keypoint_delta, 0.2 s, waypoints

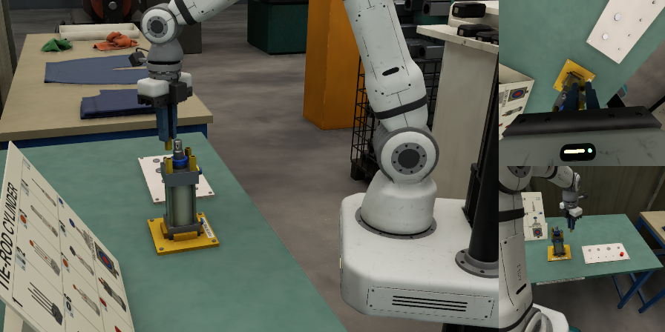R -165 377 1064, 0 100 0, 59 0 81, 12. Base. Camera 573, 0 39 92, 100 -1 0

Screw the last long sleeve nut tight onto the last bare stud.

R501486460511500498488501496 B501500500
